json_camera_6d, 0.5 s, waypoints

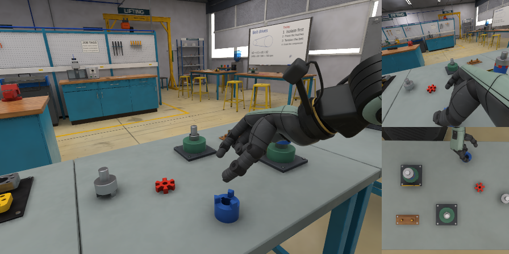R 70 67 415, -66 72 24, -1 -32 95, 46, tips 20 12 149, 19 100 150, 8 52 89, -13 48 80. Camera 336, -4 -95 -31
{"arm": {"position": [0.070, 0.067, 0.415], "rotation": [-0.755, -0.617, -0.223, -0.014, -0.325, 0.946], "gripper": 0.046, "thumb": [0.020, 0.012, 0.149], "index": [0.019, 0.100, 0.150], "middle": [0.008, 0.052, 0.089], "ring": [-0.013, 0.048, 0.080]}}

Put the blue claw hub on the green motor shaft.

{"arm": {"position": [0.131, 0.127, 0.438], "rotation": [-0.597, -0.783, -0.172, 0.141, -0.314, 0.939], "gripper": 0.048, "thumb": [0.020, 0.010, 0.149], "index": [0.019, 0.101, 0.150], "middle": [0.008, 0.052, 0.090], "ring": [-0.014, 0.049, 0.080]}}
